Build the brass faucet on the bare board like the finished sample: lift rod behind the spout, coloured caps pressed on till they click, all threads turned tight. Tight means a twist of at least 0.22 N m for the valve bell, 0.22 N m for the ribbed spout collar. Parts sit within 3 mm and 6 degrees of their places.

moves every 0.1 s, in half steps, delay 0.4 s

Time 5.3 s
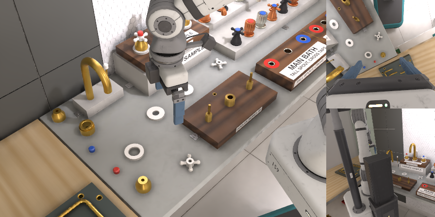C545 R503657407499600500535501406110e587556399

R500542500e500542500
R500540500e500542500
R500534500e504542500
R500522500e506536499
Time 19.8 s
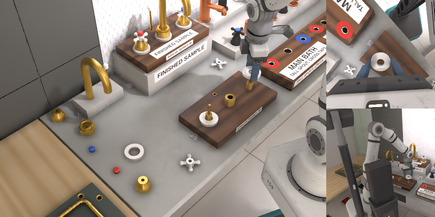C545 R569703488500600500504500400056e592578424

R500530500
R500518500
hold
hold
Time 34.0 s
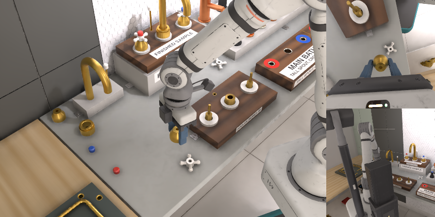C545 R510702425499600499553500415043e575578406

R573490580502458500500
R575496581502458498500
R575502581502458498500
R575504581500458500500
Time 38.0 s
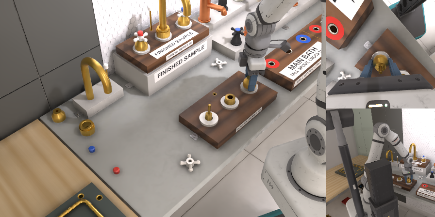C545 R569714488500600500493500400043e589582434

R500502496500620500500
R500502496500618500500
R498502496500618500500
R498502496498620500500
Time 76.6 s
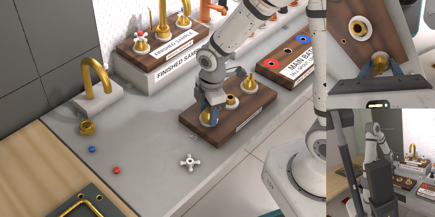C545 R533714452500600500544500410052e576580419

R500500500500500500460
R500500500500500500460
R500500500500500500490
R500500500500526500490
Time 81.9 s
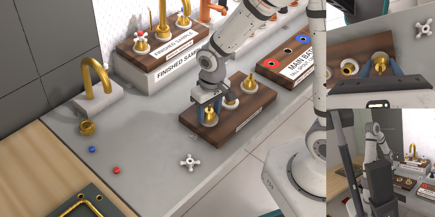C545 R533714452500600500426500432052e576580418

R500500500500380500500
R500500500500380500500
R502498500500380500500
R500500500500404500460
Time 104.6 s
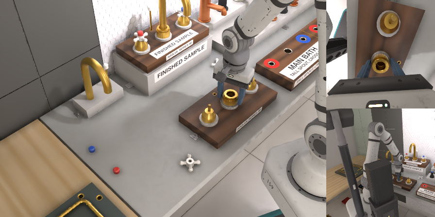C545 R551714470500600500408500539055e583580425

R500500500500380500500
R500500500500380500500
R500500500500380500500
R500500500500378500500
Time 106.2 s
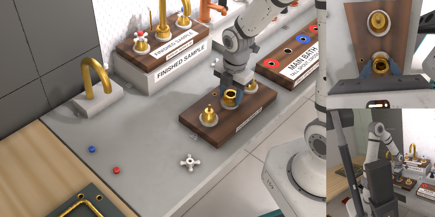C545 R551714470500600500573500432046e583580425

R500500500500616498500
R500500500500620498500
R500500500500620498500
R500500502500620498500
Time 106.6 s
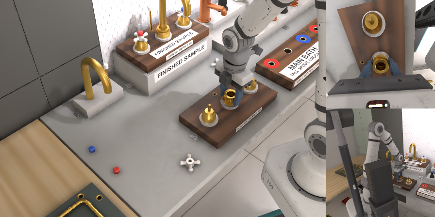C545 R551714470500600500556500417046e583580425

R500500502500620498500
R500500502500620498500
R500500502500620498500
R500500502500622498500
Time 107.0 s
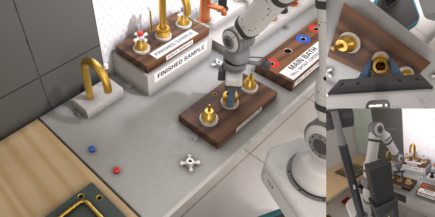C545 R551714470500600500475500403046e583580425

R500500502500622498500
R500500502500620498500
R500500502500620498500
R500500502500620498500
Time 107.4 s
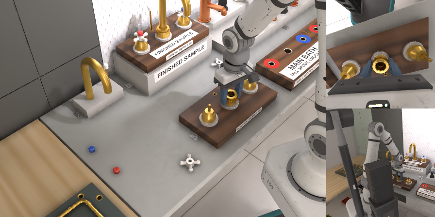C545 R551714470500600500411500455046e583580425

R500500502500620498500
R500500502500620498500
R502500502500622498500
R502498502500622498500
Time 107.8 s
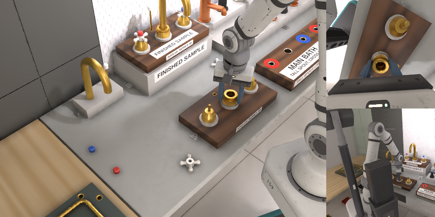C545 R551714470499600500408499538046e583580425

R502498502498620498500
R502498502498620498500
R502498500498620498500
R502498500498612498500
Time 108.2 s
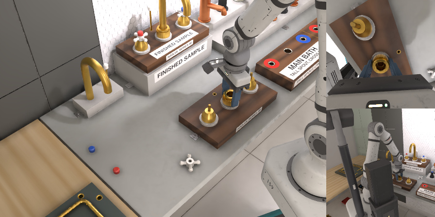C545 R551714470499600500469499595046e583580425

R502498500498574498500
hold
hold
hold
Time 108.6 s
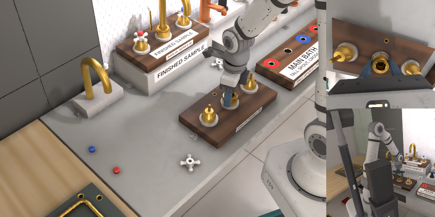C545 R551714470499600501551500586046e583580425

R500498500498500500510
R500498500498500500509
hold
hold
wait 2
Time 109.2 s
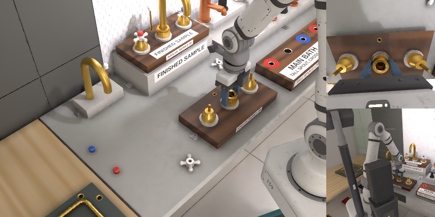C545 R551714470500600500569500573046e583580425

R500500500500474500500
R500500500500428500500
R500500500500394500500
R500500500500382500500
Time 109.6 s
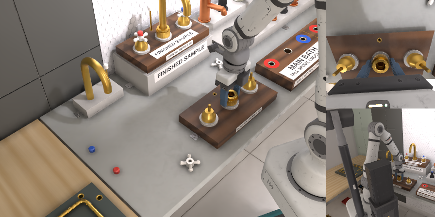C545 R551714470500600500569500573055e583580425

R500500500500380500500
R500500500500380502500
R500500500498380502500
R502500500498380500500
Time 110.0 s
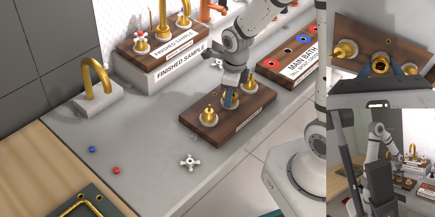C545 R551714470500600500522500597055e583580425

R500500500500378500500
R500498500500378502500
R500498500500380502500
R500500500500380500500
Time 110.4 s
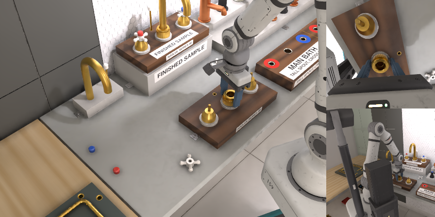C545 R551714470500600500441500581055e583580425

R500500500500380500500
R500500500500380500500
R500500500500380500500
R500500500500380500500
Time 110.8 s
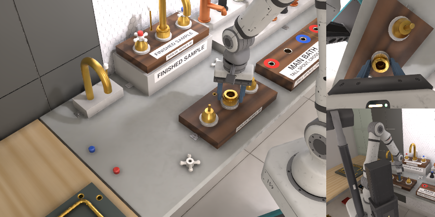C545 R551714470500600500400500508055e583580425

R500500500498380500500
R500500500498380500500
R500500500500380500500
R500500500500378502500
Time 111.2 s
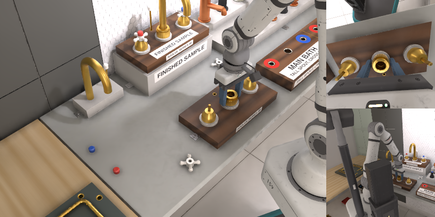C545 R551714470500600500428500430055e583580425

R500498500500378502500
R500500500500380500500
R500500500500406500460
R500500500500450500460
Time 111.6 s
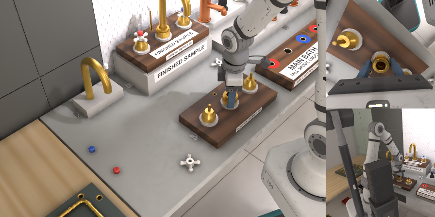C545 R551714470500600500506500400055e583580425

R500498500500486500460
R500500500500500500460
R500500500500502500460
R500500500500500500490
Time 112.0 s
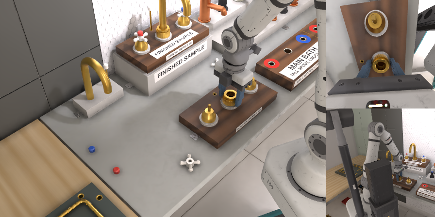C545 R551714470500600500571500430055e583580425

R500500500500526500490
R500500500500572500490
R500500500500606500500
R500500500500618500500
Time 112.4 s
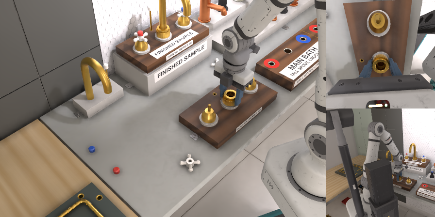C545 R551714470500600500573500431046e583580425

R498500500500620498500
R498500502500620498500
R498498502500620498500
R500498502500622500500
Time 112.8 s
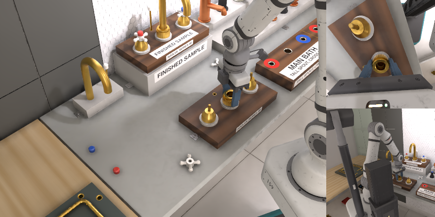C545 R551714470500600500528500404046e583580425

R500498502500622500500
R500498502502620500500
R500498502502620498500
R500498502500620498500
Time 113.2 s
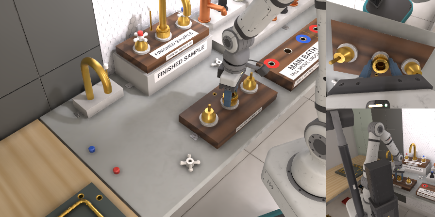C545 R551714470500600500446500416046e583580425

R500498502500620498500
R500498502500620498500
R500498502500620498500
R500498502500620498500
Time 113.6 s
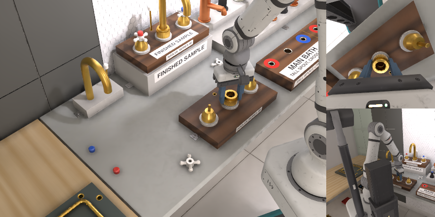C545 R551714470500600500401500486046e583580425

R502498502500620496500
R502498502500620496500
R502498502500620498500
R502498502498622498500
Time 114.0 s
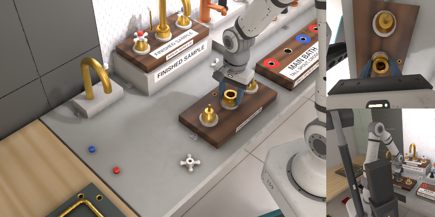C545 R551714470499600500425499566046e583580425

R502498502498622498500
R502498500498620498500
R502498500498594498500
R502498500498550498500
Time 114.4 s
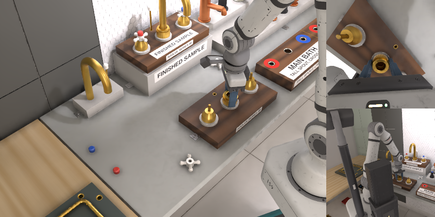C545 R551714470499600501500499600046e583580425

hold
hold
hold
R500498500500498500510
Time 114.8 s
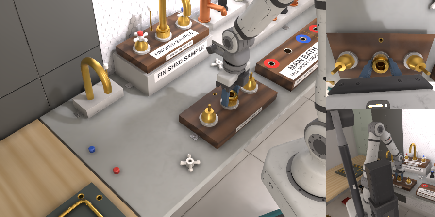C545 R551714470500600500567500574046e583580425

R500498500500498500509
hold
hold
R500500500498474500500
R502500500498430500500
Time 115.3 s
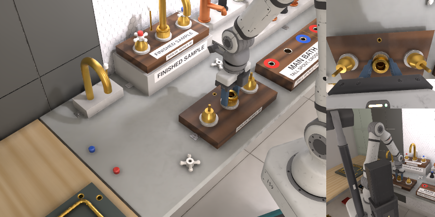C545 R551714470500600500569500572047e583580425

R502500500500396500500
R500498500500384500500
R498498500500382500500
R500500500500382502500
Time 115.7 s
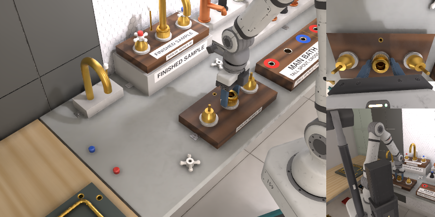C545 R551714470500600500559500581055e583580425

R500500500500382502500
R500500500500384500500
R500500500500384500500
R500500500498382500500
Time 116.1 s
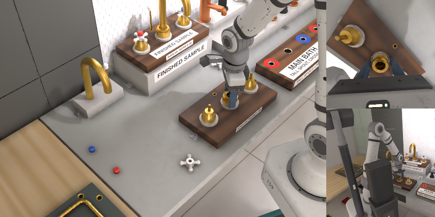C545 R551714470500600500482500598055e583580425

R500500500498382500500
R500500500500382500500
R500500500500382502500
R500498500500382502500
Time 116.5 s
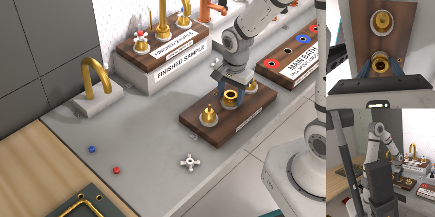C545 R551714470500600500415500553055e583580425

R500500500500382500500
R500500500500382500500
R500500500500382500500
R500500500500382500500
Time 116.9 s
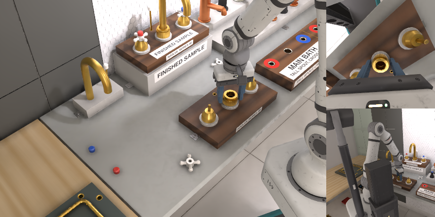C545 R551714470500600500404500472055e583580425

R500500500500382500500
R500500500500384500500
R500498500500408500500
R500498500500452500500
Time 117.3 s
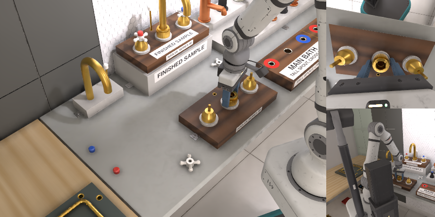C545 R551714470500600500457500410055e583580425

hold
hold
R500500500500500500460
R500500498500500500460
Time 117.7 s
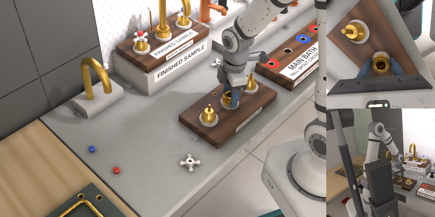C545 R551714470500600500527500404055e583580425

R500500500500500500460
R500500500500500500460
R500500502500500500490
R500500502500500500490
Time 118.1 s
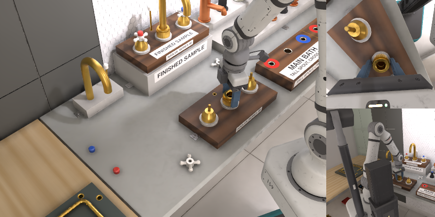C545 R551714470500600500529500404054e583580425

R500500502500524500490
R500500502500568500500
R500500502500602500500
R500500502500616500500
R500500502500618498500
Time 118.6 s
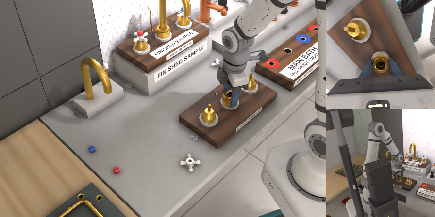C545 R551714470500600500529500404046e583580425

R500500502500618498500
R500500502500618498500
R500500502500618500500
R500500502500616498500
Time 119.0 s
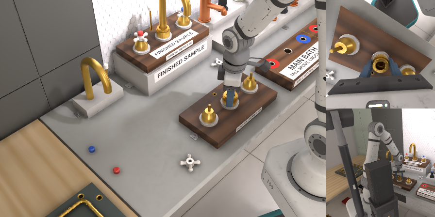C545 R551714470500600500469500405046e583580425

R500500502500616498500
R500500502500618498500
R500498502500618498500
R500498502500616498500
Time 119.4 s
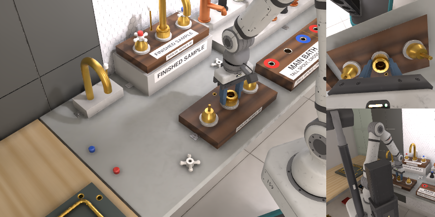C545 R551714470500600500409500459046e583580425

R500498502500616498500
R500498502500618496500
R500498502500618496500
R500498502500616498500
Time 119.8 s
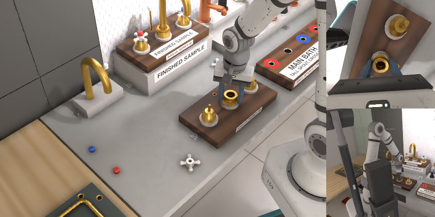C545 R551714470499600500408499539046e583580425

R500498502500616498500
R500498502500592498500
R500498502498548498500
R500498502498516500500
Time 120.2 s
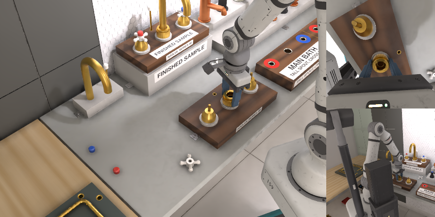C545 R551714470500600500466499594046e583580425

R500498502500506500500
hold
hold
hold
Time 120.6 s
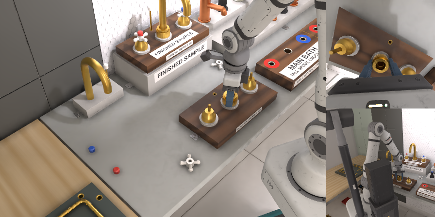C545 R551714470500600500524500597046e583580425

R500498502500504500511
hold
hold
hold
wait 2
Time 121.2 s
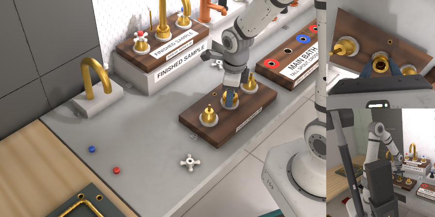C545 R551714470500600500525500597047e583580425

R500474498
R497446494500496500515
R482432470500474500500
R465438445500448500500
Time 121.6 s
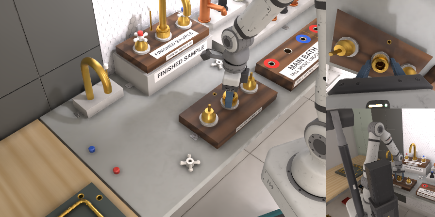C545 R551714470500600500527500596057e583580425

R450452422500426500500
R443466411498416500500
R442480407498410500500
R440490407498408500500
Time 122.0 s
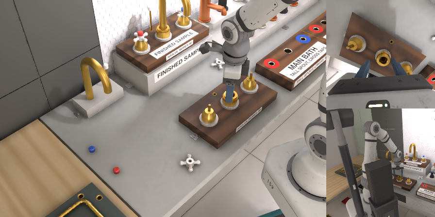C545 R549703466500600500515500599066e587577418

R440504405498408500500
R440518407498408502500
R441532409498410502500
R443540411498412500500
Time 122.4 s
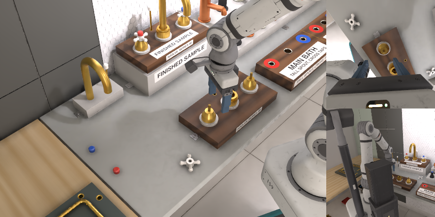C545 R537697448501600501457499590072e592575407

R445548415498414500500
R450554424498420500500
R468554449498442502500
R486548477498466502500
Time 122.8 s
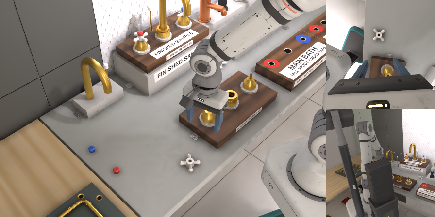C545 R525701429500600501411500546072e587576404

R497530494498484502500
hold
R500502500500500500500
hold
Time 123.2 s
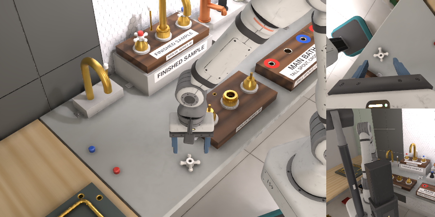C545 R517711415500600501400500499072e574578404

hold
R500522500
R500544500
R500554500
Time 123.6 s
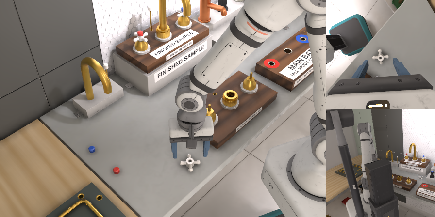C545 R517714415500600500400500495072e571580404

R500546500500500500460
R502528500500500500460
R500510500500500500460
R500500500500500500460
